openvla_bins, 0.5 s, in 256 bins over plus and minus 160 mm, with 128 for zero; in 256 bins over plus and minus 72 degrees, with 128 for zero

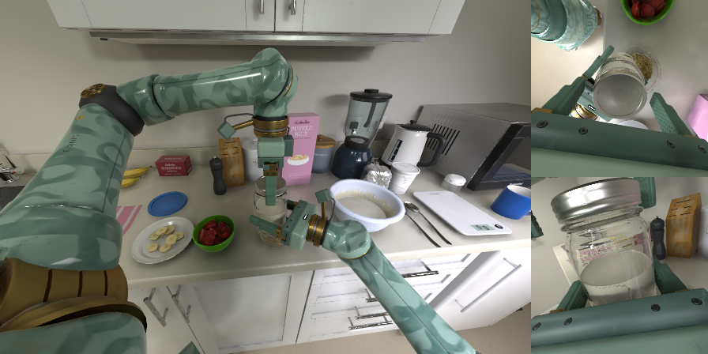R -3 82 454, -87 -26 41, 49 -45 74, 80. L 10 19 405, 1 86 51, 0 -51 86, 98. Camera 453, 0 -85 -53

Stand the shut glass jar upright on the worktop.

128 128 128 128 128 128 162 129 149 141 128 98 109 133
